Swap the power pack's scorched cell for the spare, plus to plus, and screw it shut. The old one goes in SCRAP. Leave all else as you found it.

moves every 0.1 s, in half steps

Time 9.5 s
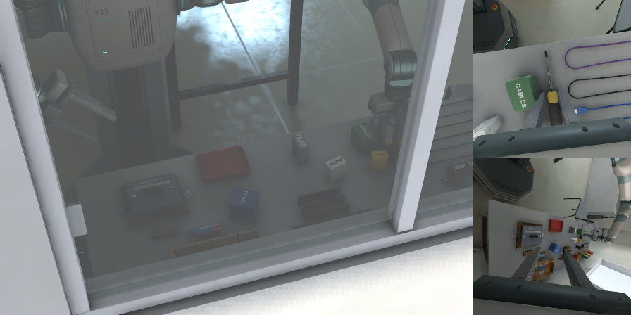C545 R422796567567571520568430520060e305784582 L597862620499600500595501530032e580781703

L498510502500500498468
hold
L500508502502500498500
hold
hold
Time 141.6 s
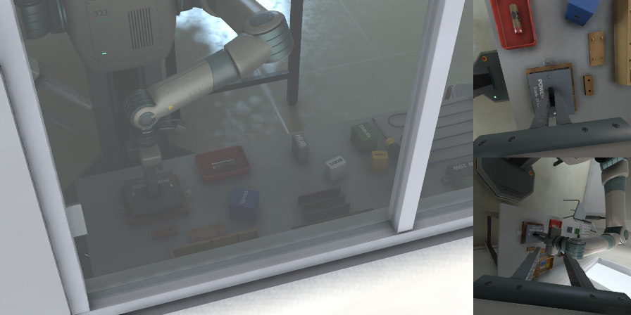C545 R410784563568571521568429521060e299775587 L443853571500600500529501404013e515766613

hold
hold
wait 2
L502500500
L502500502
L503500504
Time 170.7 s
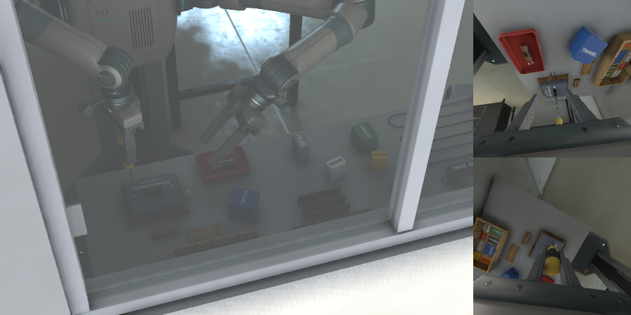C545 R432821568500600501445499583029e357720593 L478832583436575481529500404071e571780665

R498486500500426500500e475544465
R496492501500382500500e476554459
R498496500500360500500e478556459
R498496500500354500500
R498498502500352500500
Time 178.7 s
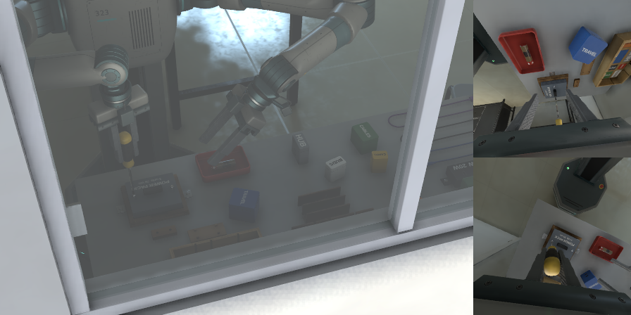C545 R431820568501600500583499556029e346761572 L477832583436575481529500404071e571780665

hold
hold
R498500502500506500500
R498500502500546500500e500492502
R498502502500590500500
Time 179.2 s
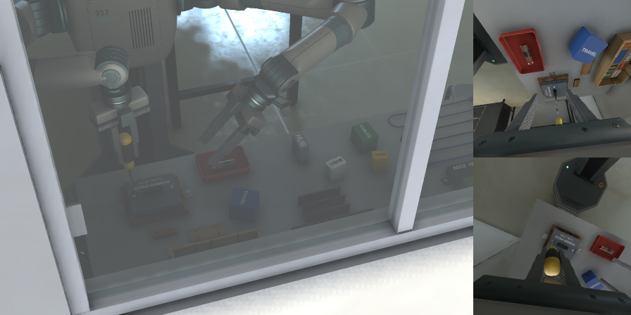C545 R431821568501600499586500551029e346761572 L477832583436575481529500404071e571780665

R498502502500626500500e503472508
R498502502500644500500
R498502502500650500500
R498502502500652500500e508466511
R498502502500652500500
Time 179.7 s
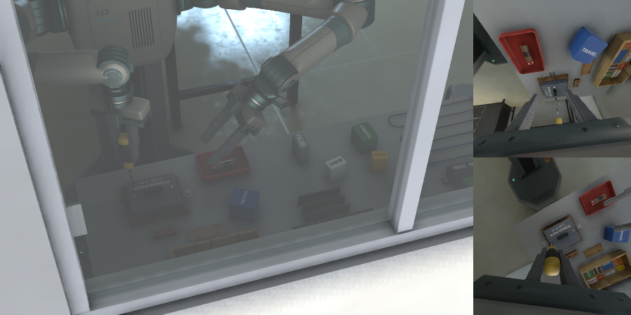C545 R432821568500600499594500467029e347755574 L477832583436575481529500404071e571780665

R498502502500654500500
R498502500500654500500e510462515
R498502500500654500500
R498502500500652500500
R498502500500652500500
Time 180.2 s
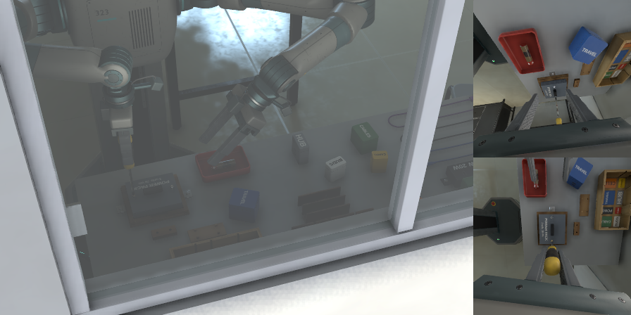C545 R432821568499600499503500400029e348747577 L477832583436575481529500404071e571780665

R498502500500652500500e513462516
R498502500500652500500
R496502501500652500500
R496502501500652500500e513458522
R496502501500654500500
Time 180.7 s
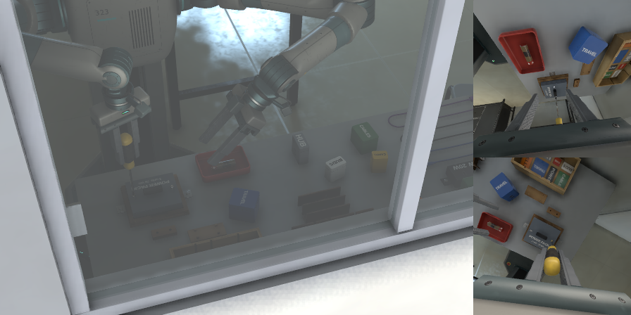C545 R432821568499600501413500451029e349738581 L477832583436575481529500404071e571780665

R496502503500654502500
R496502503500652502500
R496502503500652502500e523450531
R496502503500652500500
R496500503500646500500
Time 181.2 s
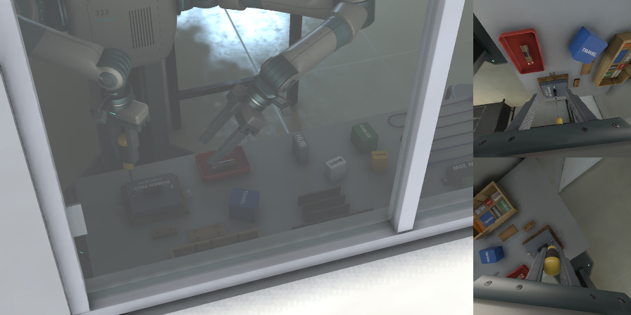C545 R432821568501600501416500555029e352728587 L477832583436575481529500404071e571780665

R496494503500600500500
R496486503502540500500
R498486502502466500500
R498488502502408500500
R498494502500372500500e487546468
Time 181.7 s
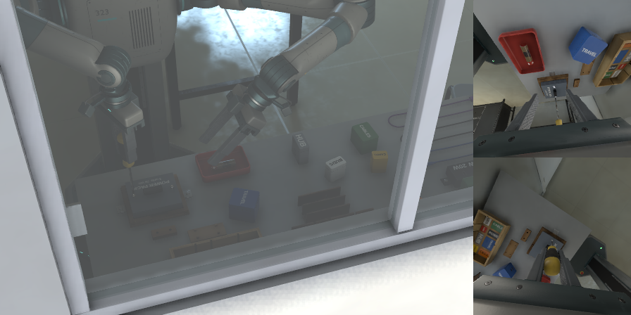C545 R432820568501600502429499570029e353726589 L477832583436575481529500404071e571780665

R498496500500356500500
R498498500500352500500
R498498500500350500500
R498498502500350498500e491550469
R498498502500350498500
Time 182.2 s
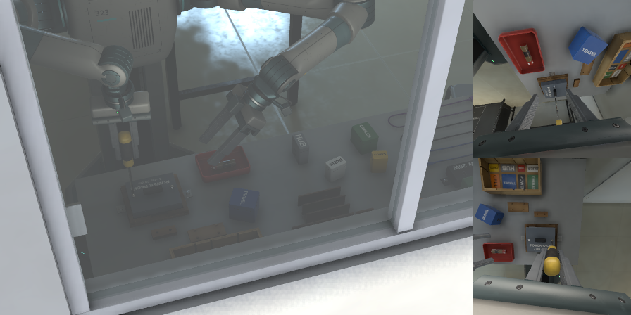C545 R432820568499600502404499474029e350736582 L477832583436575481529500404071e571780665

R498498502500350500500
R498498502500350500500
R498498500500352500500e497544478
R498498500502352500500
R498498502500352500500
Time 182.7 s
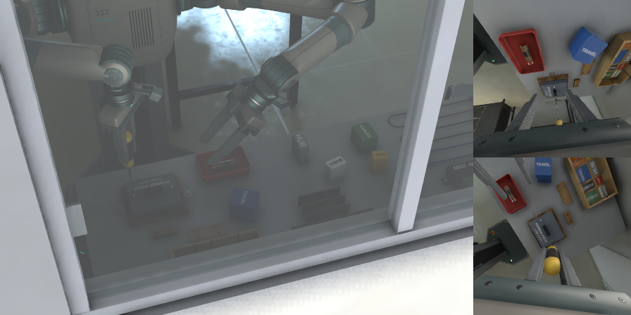C545 R432820568498600500477499403029e349745578 L477832583436575481529500404071e571780665

R498500502500350500500e495540482
R498498502500350500500
R496498503500350500500
R498498502502350500500e496538486
R496498503500350500500
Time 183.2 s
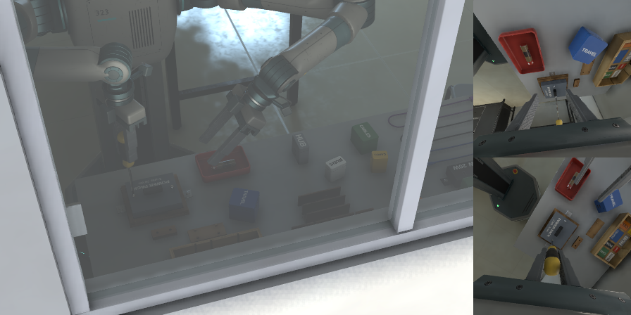C545 R432820568499600498574500433029e347753574 L477832583436575481529500404071e571780665

R498498502500350500500
R498498502500350500500e498536488
R498498502500350500500
R496498503500356500500
R496500503500394500500
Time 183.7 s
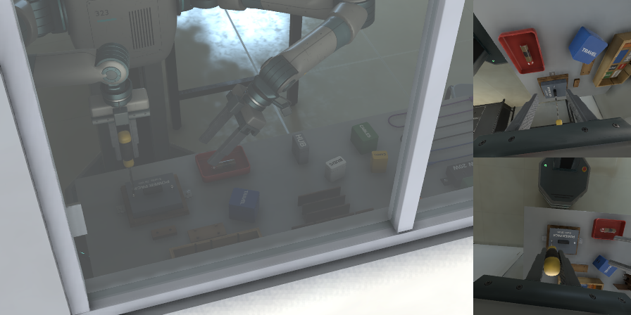C545 R432820568501600499595499532029e346760572 L477832583436575481529500404071e571780665

R496502503500440500500
R496506503
R496510503
R498510502
hold
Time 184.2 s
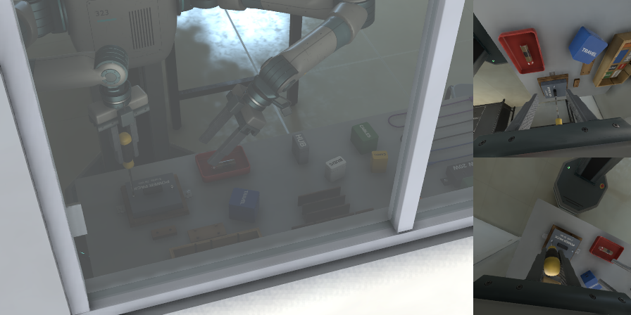C545 R431821568501600499583499556029e346763571 L477832583436575481529500404071e571780665

R498502502500500500500
hold
hold
R498500502500546500500e500490502
R498502502500592500500
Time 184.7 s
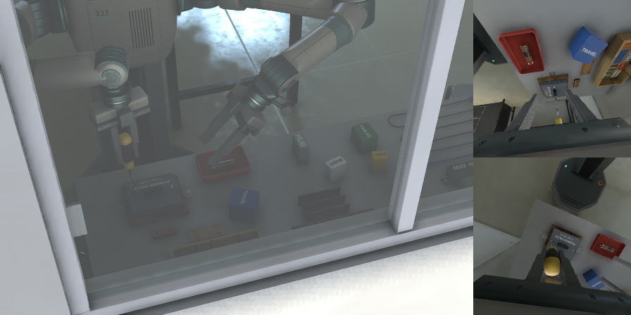C545 R431821568501600499589500545029e346762572 L477832583436575481529500404071e571780665

R498502502500630500500e505472507
R498502502500644500500
R498502502500650500500
R498502502500652500500e510466511
R498502502500654500500
